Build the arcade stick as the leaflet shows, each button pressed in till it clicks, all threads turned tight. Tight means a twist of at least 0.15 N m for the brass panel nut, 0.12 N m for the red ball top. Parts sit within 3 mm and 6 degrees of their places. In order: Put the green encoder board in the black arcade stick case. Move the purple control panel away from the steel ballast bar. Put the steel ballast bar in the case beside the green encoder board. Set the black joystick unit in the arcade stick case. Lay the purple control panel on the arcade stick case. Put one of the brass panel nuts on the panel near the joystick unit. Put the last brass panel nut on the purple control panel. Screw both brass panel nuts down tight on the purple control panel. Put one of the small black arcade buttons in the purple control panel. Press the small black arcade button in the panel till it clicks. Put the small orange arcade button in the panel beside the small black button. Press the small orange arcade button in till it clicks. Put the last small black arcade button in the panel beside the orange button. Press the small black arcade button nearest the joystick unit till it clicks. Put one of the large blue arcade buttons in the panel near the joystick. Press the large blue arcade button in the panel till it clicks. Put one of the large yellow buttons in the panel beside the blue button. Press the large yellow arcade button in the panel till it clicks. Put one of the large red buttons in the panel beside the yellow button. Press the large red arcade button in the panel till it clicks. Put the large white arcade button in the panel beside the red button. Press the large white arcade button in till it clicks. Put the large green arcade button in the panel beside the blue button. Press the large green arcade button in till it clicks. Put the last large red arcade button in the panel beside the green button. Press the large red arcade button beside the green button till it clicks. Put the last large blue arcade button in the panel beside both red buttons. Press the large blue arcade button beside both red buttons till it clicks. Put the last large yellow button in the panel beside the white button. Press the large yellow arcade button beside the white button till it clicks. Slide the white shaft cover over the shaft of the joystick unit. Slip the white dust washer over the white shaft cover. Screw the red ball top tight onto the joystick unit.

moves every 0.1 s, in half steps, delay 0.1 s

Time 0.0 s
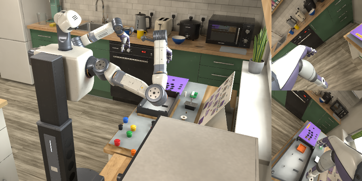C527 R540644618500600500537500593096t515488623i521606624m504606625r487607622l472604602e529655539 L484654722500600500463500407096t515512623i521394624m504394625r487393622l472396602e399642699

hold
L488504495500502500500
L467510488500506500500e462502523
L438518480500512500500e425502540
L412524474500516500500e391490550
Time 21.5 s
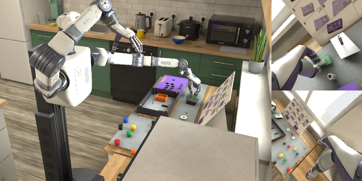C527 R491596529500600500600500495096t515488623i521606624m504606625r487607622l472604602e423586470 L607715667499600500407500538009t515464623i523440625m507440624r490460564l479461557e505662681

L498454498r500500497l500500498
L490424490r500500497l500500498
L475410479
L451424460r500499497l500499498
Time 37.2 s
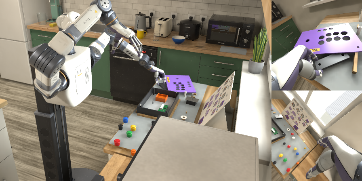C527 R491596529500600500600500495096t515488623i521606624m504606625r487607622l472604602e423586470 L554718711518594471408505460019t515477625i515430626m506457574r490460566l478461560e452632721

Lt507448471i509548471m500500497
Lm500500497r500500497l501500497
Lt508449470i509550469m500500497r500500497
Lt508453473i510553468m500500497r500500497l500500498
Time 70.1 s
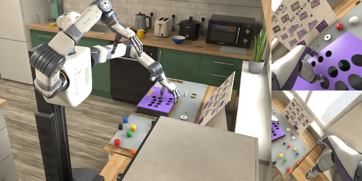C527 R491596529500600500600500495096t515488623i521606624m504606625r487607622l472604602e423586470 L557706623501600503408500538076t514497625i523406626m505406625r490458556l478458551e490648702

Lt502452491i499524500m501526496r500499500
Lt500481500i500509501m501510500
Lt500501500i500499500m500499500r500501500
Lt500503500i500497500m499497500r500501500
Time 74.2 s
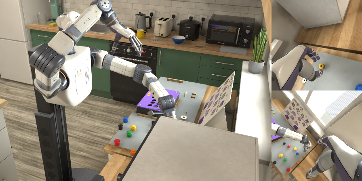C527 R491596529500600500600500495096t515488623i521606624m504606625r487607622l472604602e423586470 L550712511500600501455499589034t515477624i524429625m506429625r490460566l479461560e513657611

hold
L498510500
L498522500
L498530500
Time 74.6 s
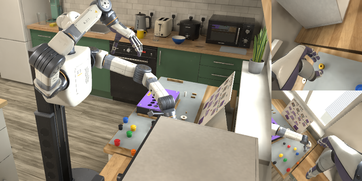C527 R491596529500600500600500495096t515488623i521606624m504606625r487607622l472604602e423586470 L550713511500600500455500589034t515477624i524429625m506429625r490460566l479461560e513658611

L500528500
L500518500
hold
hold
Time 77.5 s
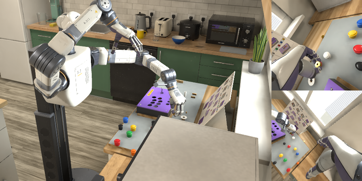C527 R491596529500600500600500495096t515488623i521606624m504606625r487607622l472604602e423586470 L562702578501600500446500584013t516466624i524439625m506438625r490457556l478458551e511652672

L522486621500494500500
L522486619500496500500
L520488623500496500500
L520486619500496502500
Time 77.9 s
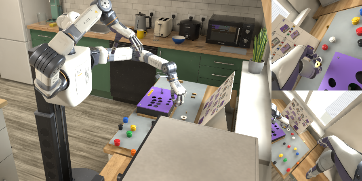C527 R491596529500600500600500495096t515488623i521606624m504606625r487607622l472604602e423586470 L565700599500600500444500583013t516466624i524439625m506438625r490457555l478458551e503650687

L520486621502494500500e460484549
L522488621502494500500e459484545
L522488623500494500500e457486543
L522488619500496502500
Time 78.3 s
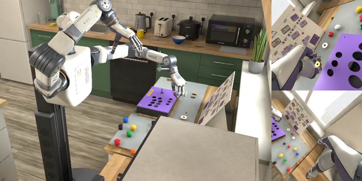C527 R491596529500600500600500495096t515488623i521606624m504606625r487607622l472604602e423586470 L570697626500600500441500581013t516466624i524439625m506438625r490457555l478458551e494648698

L519492609500496500500
L517500596t499488496
L510514562500498500500
L505520530
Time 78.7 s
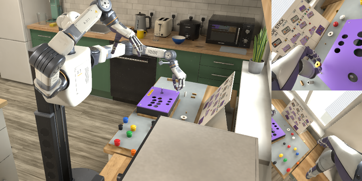C527 R491596529500600500600500495096t515488623i521606624m504606625r487607622l472604602e423586470 L574696647500600500439500579013t516466624i524439625m506438625r490457555l478458551e488647704

L502520506
L502510502502498500500
hold
hold
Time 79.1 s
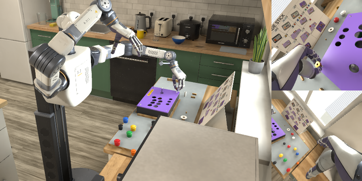C527 R491596529500600500600500495096t515488623i521606624m504606625r487607622l472604602e423586470 L575699651500600500438500579013t515467624i524439625m506438625r490457555l478458551e487648704

hold
L498508500496500500500
L498518502494502502500
L498522502496506502500
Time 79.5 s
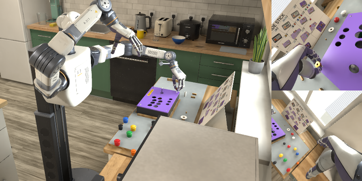C527 R491596529500600500600500495096t515488623i521606624m504606625r487607622l472604602e423586470 L574700651500600499438501578013t515467624i524439625m506438625r490457555l478458551e487648704

L500516500498512502500
L500508500498522500500
L502504500500532500500t500485495i498508497m501507497
L502504500500538500500t500483495i498509497m500508497
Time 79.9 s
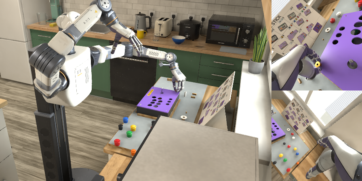C527 R491596529500600500600500495096t515488623i521606624m504606625r487607622l472604602e423586470 L574702651499600497446502584013t515467624i524439625m506439625r490457555l478458551e488649703

L502502500500542500500t499488497i498507498m500506498
L502502500500542500500t500485496m500507498
L502502500500540500500t500483494i498509497m500508497e533504469
L502504500500540500500t500481493i498510496m500509496
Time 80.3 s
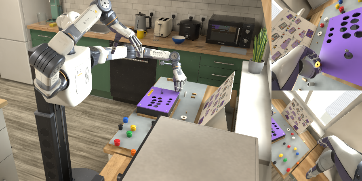C527 R491596529500600500600500495096t515488623i521606624m504606625r487607622l472604602e423586470 L574702651499600498471502596013t515467624i523439625m506439625r490457555l478458551e493651699

L502504500502540500500
L502502500502538500500
L502502500502534502500m500508497
L502502500500522502500
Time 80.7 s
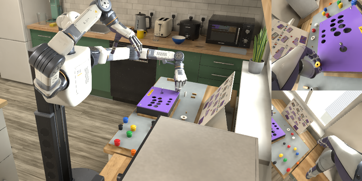C527 R491596529500600500600500495096t515488623i521606624m504606625r487607622l472604602e423586470 L574702651498600498496502600012t516467624i523439625m506439625r490457555l478458551e499652692

hold
hold
hold
Lt499490497i499505498m500504498
Lt500501500i500501500m500501500
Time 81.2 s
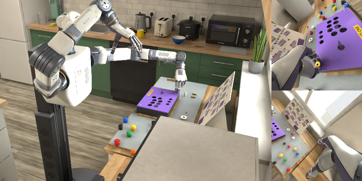C527 R491596529500600500600500495096t515488623i521606624m504606625r487607622l472604602e423586470 L575702651497600498503502600012t516467624i523439625m506439625r490457555l478458551e501652689

Lt500502500i500498500m500498500
Lt500504500i500496500m500496500
Lt500506500i500493500m500493500r500501502l500501501
Lt499506500i500492500m500493500r500502506l501503503
Li500497500m500496500r500501504l500501504
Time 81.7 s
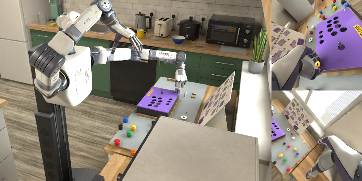C527 R491596529500600500600500495096t515488623i521606624m504606625r487607622l472604602e423586470 L575702651497600499503501600021t516471624i523434625m506435625r490458556l478458551e501652689

L500498500r500501503l500501503
Lr500501505l500499504
Ll501501504
Lr500500504l501501504
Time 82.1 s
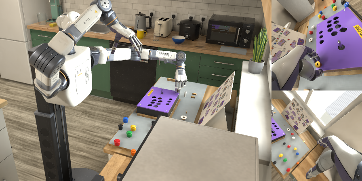C527 R491596529500600500600500495096t515488623i521606624m504606625r487607622l472604602e423586470 L575702651497600499503501600029t515475624i523431625m506431625r490460563l478460556e501652689

Rr500499500
Ri501500500m501500500r500480501l501492504 Lr500500501
Ri502500500m502500500r501448487l503463506
Ri502500500r502437457l507439486
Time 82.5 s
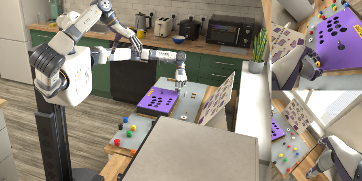C527 R491596529500600500600500495096t515488623i522605624m504606625r487594623l472599605e423586470 L575702651497600499503502600029t515475624i523431625m506431625r490460566l479461559e501652689

Rr502458447l506447460
Rr502486461l505473456
Rr501499487l501496474
Rr500500498l500500491
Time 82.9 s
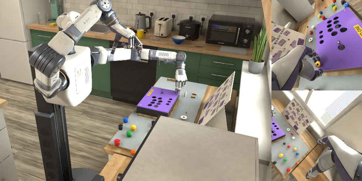C527 R491596529500600500600500495096t515488623i523606624m506606625r490540570l479538567e423586470 L575702651497600499503502600029t515475624i523431625m506431625r490460566l479461559e501652689

R502502500t500505501i501493501m500494500r500500497l500501494
R512518500500496500500t500512501i501485501m500488500
R526538499498490500500t500513501i500486501m500488500
R546564497498484500500t500513500i500489500m500488500
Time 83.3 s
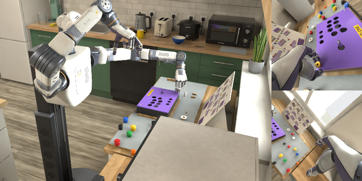C527 R492598529500600500600500496085t515496624i524594626m506598625r490540567l479539560e424586470 L575702651497600499503502600029t515475624i523431625m506431625r490460566l479461559e501652689

R560582496498480500500t500512500i500489500m500488500
R568594496498476500500t500513500i500489500m500488500e533546481
R568596498498476500500t500513500i500489500m501488500e533546483
R568596498498476498500t500511500i500488500m501488500e536546487
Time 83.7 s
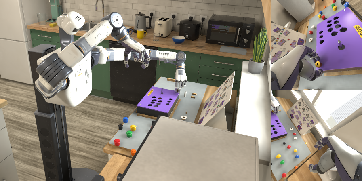C527 R502612529500600498600501508059t515509624i524582626m506585625r490540566l479539559e429594467 L575702651497600499503501600029t515475624i523431625m506431625r490460566l479461559e501652689

R568598498498476498500t500510500i500495500m500489500e538548489
R568598498496474498500t500502500i500495500m500495500
R568598498496476498500t500502500m500497500
R568596498498476498500t500502499i500496499m500498499
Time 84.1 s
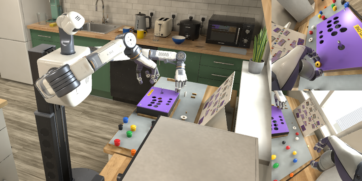C527 R517633528501600496596501527036t515521624i524572626m506572625r490540566l479539559e437603464 L575702651497600499503501600029t515475624i523431625m506431625r490460566l479461559e501652689

R568596498498476498500t501514497i499492498m500492498r500501498l500500498
R568596496498476498500t500504499i500498499m500498499r500501500l501500500e540550505
R568598496498476498500t501511498i499495499m500495499r500501498l500500499e540552507
R568596496498476498500t499494502i500505501m500504501r500500501l500500501e540552511
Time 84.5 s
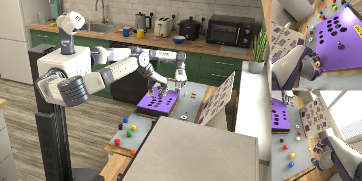C527 R530651528502600494591501542023t516529623i523566624m506567624r490541565l479539559e445613465 L575702651497600499503501600029t515475624i523431625m506431625r490460566l479461559e501652689

R568598498498474498500e544558515
R568596498498476498500e545554521
R568596498498476496500
R568596498498476496500
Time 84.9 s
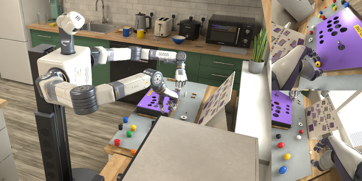C527 R543670527503600494583501556031t515524625i523570625m506570625r490540566l479539559e454624468 L575702651497600499503501600029t515475624i523431625m506431625r490460566l479461559e501652689

R568598498498476496500
R568596498498476498500
R566596496498476496500
R566596496498474496500e550568560
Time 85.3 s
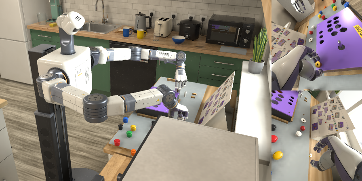C527 R555687526506600493574500568032t515524625i523570625m506570625r490540566l479539559e463637475 L575702651497600499503501600029t515475624i523431625m506431625r490460566l479461559e501652689

R568596496498474496500e550564574
R566590498498476496500
R560588498498480496500
R540570499498486498500
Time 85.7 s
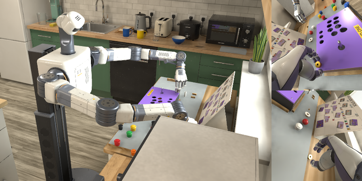C527 R569707526509599494560500580032t515524625i523570625m506570625r490540566l479539559e473650488 L575702651497600499503501600029t515475624i523431625m506431625r490460566l479461559e501652689

R522550497498492498500
R508524496
hold
hold
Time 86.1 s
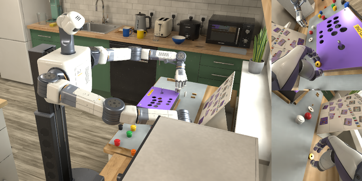C527 R574716526510599493556500583032t515524625i523570625m506570625r490540566l479539559e478656501 L575702652497600499503501600029t515475624i523431625m506431625r490460566l479461559e501652689

hold
hold
hold
R502512500
R502522500
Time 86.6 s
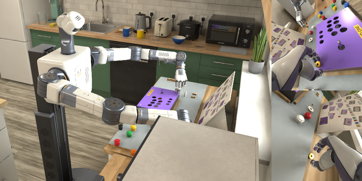C527 R574716526510599493556500583032t515524625i523570625m506570625r490540566l479539559e478656501 L575702651497600499503502600029t515475624i523431625m506431625r490460566l479461559e501652689

R502532500
R502526500
R500518500
hold
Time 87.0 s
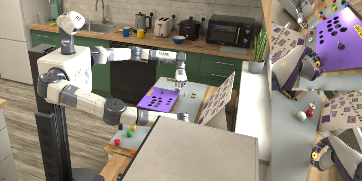C527 R574721526510599493556500583032t515524625i523570625m506570625r490540566l479539559e478659504 L575702651497600499503501600029t515475624i523431625m506431625r490460566l479461559e501652689

hold
hold
R500502500t500507500i500489500m500489500
hold
Rt500507500i500490500m500493500
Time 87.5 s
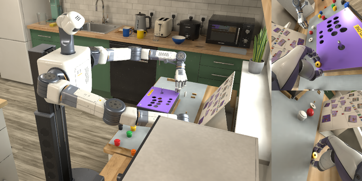C527 R574722525510599493556500583029t515525625i523568625m507568625r490540566l479539559e478659505 L575702651497600499503502600029t515475624i523431625m506431625r490460566l479461559e501652689

Rt500505500m500496500
Rt501505498i500498499m500499499
Rt502512496i499495498m499495498r500500498l500500498
Rt503520493i498490496m499492496r500500497l501500497
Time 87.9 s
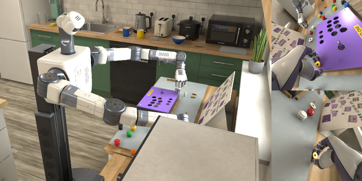C527 R574722525510599493556500583015t514530625i524561626m507560625r490540566l479539559e478659505 L575702651497600499503502600029t515475624i523431625m506431625r490460566l479461559e501652689

R500498500t502520493i498489496
R498480504t501513496i499490497m500495498r500500497l501501497
R492460512r500500497
R475446533l500500498
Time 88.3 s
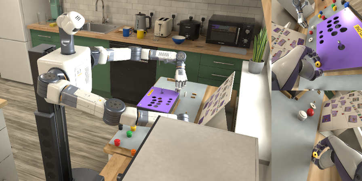C527 R574721526510599493556500583012t515533624i524561625m506558624r490540563l479540556e478659504 L575702651497600499503502600029t515475624i523431625m506431625r490460566l479461559e501652689

R456446555500498500500r500500497l500500498e478462429
R440454576
R431468586t503515495i497489496r500501497l500501498
R425478594502498502500t503517495i497488496m500495498l500501498
